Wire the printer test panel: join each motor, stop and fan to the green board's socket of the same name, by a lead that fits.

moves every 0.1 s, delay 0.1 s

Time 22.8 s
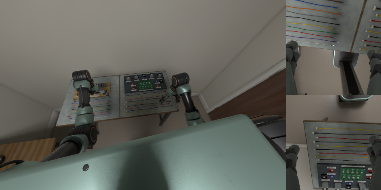C559 R551661334500600500402500478126t500425646i512574647m488574647e574627262 L415661340500600500598500522126t500575645i512426647m488426647e433619263

R500499499 L500499499
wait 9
R500502499 L500502499
R500509499e499509501 L500509499e500509501
R500517498e499518501 L500518498e500518501
R500523498e499523500 L500523498e500523500
R500524499e499522500 L500524499e500522500
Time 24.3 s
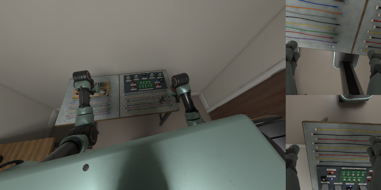C559 R551661334500600500402500478126t500425646i512574647m488574647e574626262 L415662339500600500598500522126t500575645i512426647m488426647e433618263

R500523500e499521500 L500522499e500521501
R500517499e500521502 L500517499e500520502
R500508499e500515503 Le499514502
L500501499
hold
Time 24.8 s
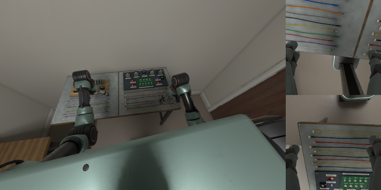C559 R551660334500600500402500478126t500425646i512574647m488574647e574627262 L415660339500600500598500522126t500575645i512426647m488426647e433619263

hold
hold
Rt500503500i500497500m500497500 L502504492500508500500t500497500i500504500m500504500
Rt500512500i500489500m500489500 L504508486500516500500t500488500i500512500m500512500
Ri500488500m500488500 L506510482500520500500t500488500i500512500m500512500
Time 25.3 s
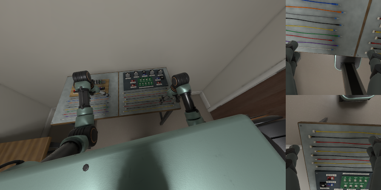C559 R551661334500600500402500478126t500427646i512572647m488572647e574627262 L416662338500600500599500515126t500573646i512428647m488428647e433619262

Rt500510499i500489499m500489499 L506509481500519500500t500489500i500511500m500511500
Rt500507499i500490499m500490499 L506510481500520500500t500493500i500511500m500511500
Rt500506500i500489500m500489500 L506509481500520500500t500494500i500511500m500511500
R500499499t500506500i500488500m500488500 L505508481500520500500t500495500i500511500m500511500
Rt500506500i500487500m500487500 L505508481500520500500t500494500i500511500m500511500
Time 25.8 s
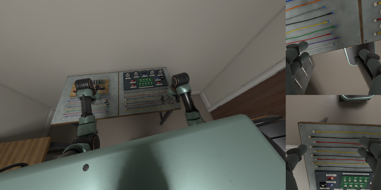C559 R551661334500600500402500478095t500441646i512554647m488554647e574627262 L419667329500600500598500479094t500558646i512447647m488447647e436624254

Rt500507500i500488500m500488500 L505507481500519500500t500493499i500511495m500511495
R499499500t500508500i500488500m500488500 L506507481500519500500t500492499i500511491m500511491
R497500504500498501500t500509500i500488500m500488500 L506507480500520500500t500491499i500513485m500513485
R494501510499496503500t500509500i500488500m500488500 L506507481500520500500t500491497i500512488m500512488
R487501521497491506500t500509500i500488500m500488500 L505508481500519500500t500491494i500511492m500511492
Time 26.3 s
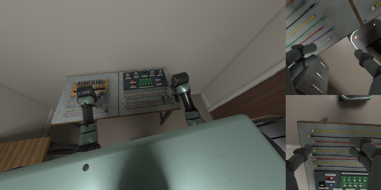C559 R551661335499600499403499476067t500452646i512536647m488536647e573627263 L422671319500600500585500447065t500548645i512465636m488465636e439627244

R481500531496488509500t500509500i500488500m500488500 L504509483500516500500t500491491i500510497m500510497
R477498536496485511500t500511500i500488500m500488500 L503508488500512500500t500487487i500510499m500510499
R475495536497485511500t500512500i500489500m500489500 L502507493500507500500t500489489i500513499m500513499
R474491535498485512500t500512500i500495500m500495500 L501506495500504500500t500491493i500511500m500511500
R474488532498485513500t500512500i500495500m500495500 L500505497t500494498i500505500m500505500
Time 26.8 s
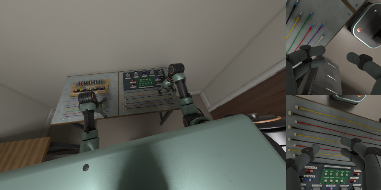C559 R540660352483598491413481455036t500467646i512520647m488520647e567624280 L424675313500600500571500429032t500530631i512481631m488481631e441629236

R474485529499485513500t500512500 L500504498t500495500i500504500m500504500
R473482529500485513500t500504499i500496499m500496499 L500504499t500494500
R473480527500486513500t500514495i500487496m500487496 L500504499t500493500
R473477525500486513500t500503499i500498499m500498499 L500504499t500493500
R472474523501487514500t500513496i500492497m500492497 L500504499t500494500
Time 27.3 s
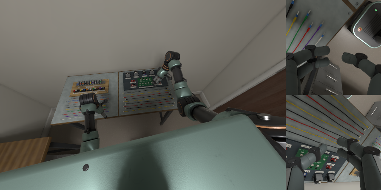C559 R525652367465592481434461435012t500482643i512512645m488512645e559613299 L424678313500600500570500429018t500522630i512486631m488486631e441629235

R472471521502487514500t500498502i500506502m500506502 L500504498t500494500
R473470519503487514500t500498502 L500504498t500499499i500501500m500501500
R474467517503487514500 L500505498t500496497i500504498m500504498
R473465514503487514500 L500505499t500499499i500501499m500501499
R473463513503487514500 L500504499t500495498i500503498m500503498
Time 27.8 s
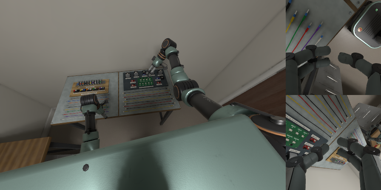C559 R511636378448581473463451421015t500483645i512515646m488515646e553598313 L424681312500600500570500429010t500516628i512488630m488488630e442629235

R474461511504488515500 L500504499t500499501i500498501m500498501
R476461508504489514500 L500504499
R484474503503493509500 Lt500501502
hold
R500498498
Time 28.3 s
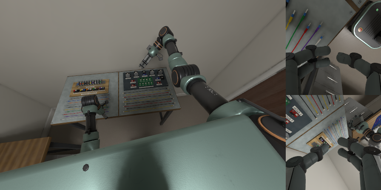C559 R499620382438571467489450414016t500483645i512516646m488516646e548582322 L424683312500600500570500429010t500514629i512487630m488487630e442629234

hold
hold
hold
R501499497 L500499498
hold
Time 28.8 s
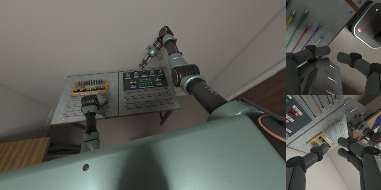C559 R499620383438571467488450414016t500483645i512516646m488516646e548582323 L424683312500600500570500429010t500514630i512487630m488487630e442629234

hold
hold
hold
B502499493
B506497482
B511495467
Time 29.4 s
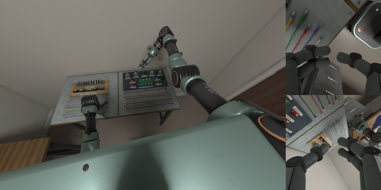C559 R500620382438571467488450414016t500483645i512516646m488516646e548583323 L424683312500600500570500429010t500514630i512487630m488487630e442629234

L502499501 B515493455
R503500501 B518490444
B522488434
B524487429
B525487422
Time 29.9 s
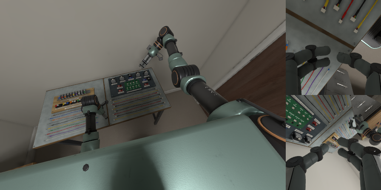C559 R499620382438571467488450414016t500483645i512516646m488516646e545583322 L424683312500600500570500429010t500514630i512487630m488487630e441629231

B525486420
B525486419
B524486424
B523488430
B520489438
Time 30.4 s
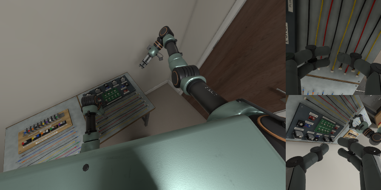C559 R499620382438571467488450414016t500483645i512516646m488516646e545583321 L424683312500600500570500429010t500514630i512487630m488487630e441629231

B518491446
B514493457
B510495469
B505497483
hold
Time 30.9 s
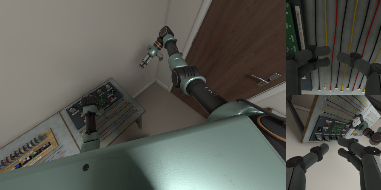C559 R499620382437571467488450414016t500483645i512516646m488516646e547583321 L424683312499600500570500429010t500514630i512487630m488487630e441629232

hold
hold
hold
hold
hold
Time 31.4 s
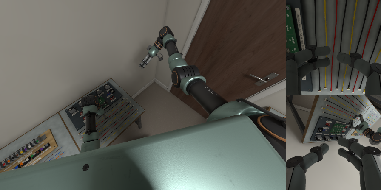C559 R499620382438571467488450414016t500483645i512516646m488516646e548583323 L424683312500600500570500429010t500514630i512487630m488487630e442629235

hold
hold
hold
L507513504
L514527510
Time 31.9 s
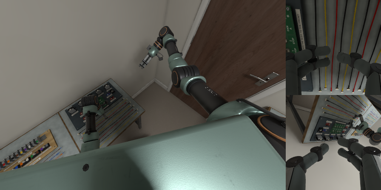C559 R499620382438571467488450414016t500483645i512516646m488516646e548583322 L424683312500600500570500429010t500514630i512487630m488487630e442629234

L517533512
L515529510
L510523505
L504516501
L500513499
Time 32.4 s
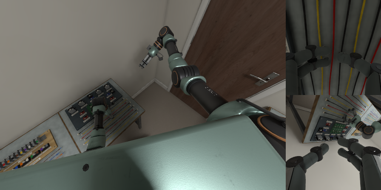C559 R499620382438571467488450414016t500483645i512516646m488516646e548583322 L431698317500600500570500429010t500514630i512487630m488487630e446628239

L499513498
L500508498
hold
hold
L500499499
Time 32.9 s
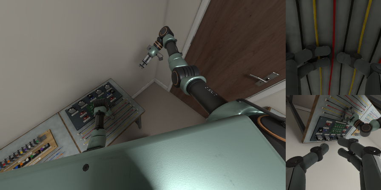C559 R499620382438571467488450414016t500483645i512516646m488516646e548583322 L431702317500600500570500429010t500514630i512487630m488487630e446628240

hold
L500501499
L500503499
L500504499
L500504499
hold
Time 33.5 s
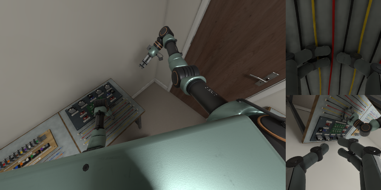C559 R499620382438571467488450414016t500483645i512516646m488516646e548583322 L431703317500600500570500429010t500514629i512487630m488487630e446628240

L499503500
hold
Li500504500m500504500
Li500505500m500505500
hold
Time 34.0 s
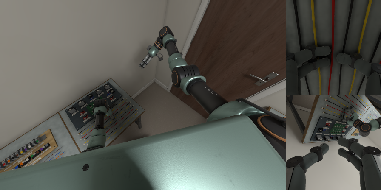C559 R499620382438571467488450414016t500483645i512516646m488516646e548583323 L431703317500600500570500429009t500514628i512487630m488487630e445628241

Li500505500m500505500
Lt500501501i500505500m500505500
Li500505500m500505500
Li500505500m500505500
Li500505500m500505500
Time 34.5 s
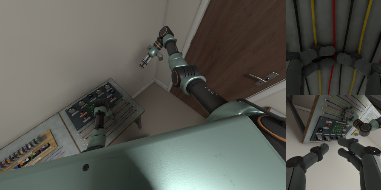C559 R499620382438571467488450414016t500483645i512516646m488516646e548583323 L431704317500600500570500429003t500515628i512494631m488495631e445628241

Lt500498501i500501499m500501499
Lt500492498i500505497m500504497
Lt500487494i500509494m500508494
Lt500484492i500511493m500510493
L499502500t500486492i500511493m500511493
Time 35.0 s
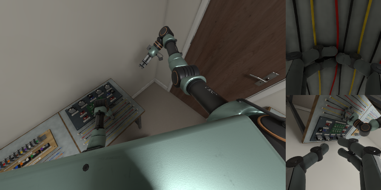C559 R499620382438571467488450414016t500483645i512516646m488516646e548583323 L431704317500600500570500429000t500512627i512499629m488499629e445628241

hold
hold
L499498500t500486492
L499494500i500510493m500511493
L499492500500500499500i500511493
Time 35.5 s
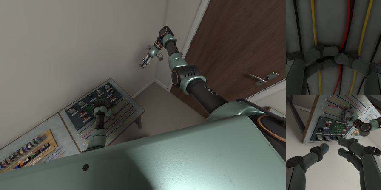C559 R499620382438571467488450414016t500483645i512516646m488516646e548583323 L431703317500600500570500429000t500510628i512500629m488500629e446628241

L499490501501500498500t500486491m500512492
L498485503501500496500i500512492
L497480506502500494500
L494470512504501490500t500486490
L493462516505502486500i500513491
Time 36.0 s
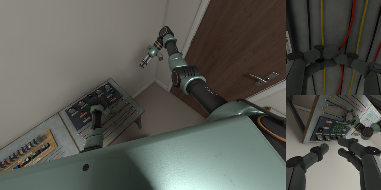C559 R499620382438571467488450414016t500483645i512516646m488516646e548583322 L430696320507600502570497428000t500509629i512500630m488500630e443628240

L494454517506504484500
L495450514506506484500
L497447510507508484500
L499447507507510485500
L500448505506511487500
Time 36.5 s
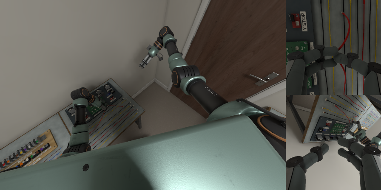C559 R499620382438571467488450414016t500483645i512516646m488516646e548583322 L428672327534594511560488421000t500509629i512500630m488500630e428626243

L502449504506512487500
L504453505507513488500
L506458508507513489500
L509462512508513489500t500485490
L510464516509513489500
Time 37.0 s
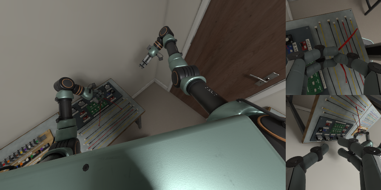C559 R499620382438571467488450414016t500483645i512516646m488516646e548583322 L430647331555583512538488408000t500509629i512500630m488500630e416622248

L512467520509513489500
R500500498 L513467524510512489500
L516469527511512490500
L518469529511511490500m500513491
L521469531512511490500
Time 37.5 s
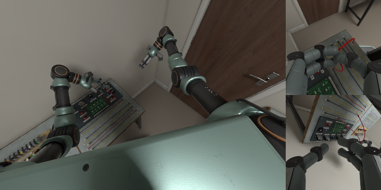C559 R499620382438571467488450414016t500483645i512516646m488516646e548583322 L437631343572569511515500401000t500509629i512500631m488500631e415615261

R501499498 L523470531512510490500
L527469531512510490500
L529468530512510490500
L530467527513510491500
R500499498 L531465526513510491500
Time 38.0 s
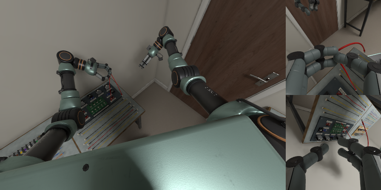C559 R499620382438571467488450414016t500483645i512516646m488516646e548583322 L450615359585553509498519402000t500509629i512500631m488500631e421605278

L533463523513511491500
L534463520512511492500
R500500497 L535463517512510493500
L536462514513510493500
L537462510512510493500
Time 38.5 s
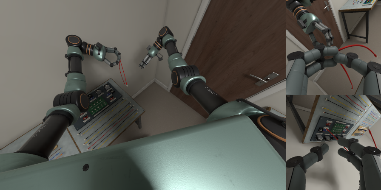C559 R499621382438571467488450414016t500483645i512516646m488516646e548583322 L468596371592538501484542410000t500509629i512500631m488500631e428590291

L539461507512510493500
R500499498 L540461504512510493500
L537464502512509494500
L524476499508506496500
L509491497
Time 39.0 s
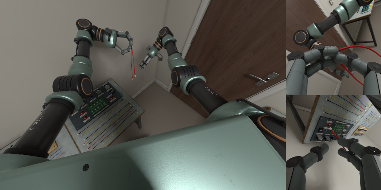C559 R499621382438571467488450414016t500483645i512516646m488516646e548583322 L487577375596528492475561425000t500509629i512500631m488500631e437574300

hold
hold
L498499497
hold
L500498496
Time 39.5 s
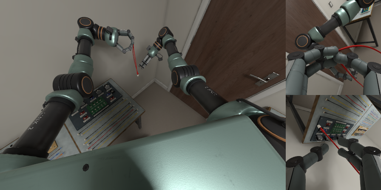C559 R499621382438571467488450414016t500483645i512516646m488516646e548583322 L488576374596527491475562426000t500509629i512500631m488500631e438572300

R500498496
R500498496 L499498496
hold
hold
hold
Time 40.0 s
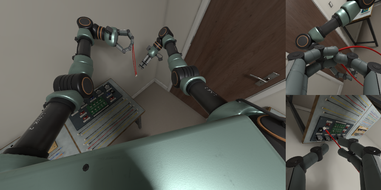C559 R499621382438571467488450414016t500483645i512516646m488516646e548583322 L488576374596527491475562426000t500509629i512500631m488500631e438573300

hold
hold
hold
hold
hold
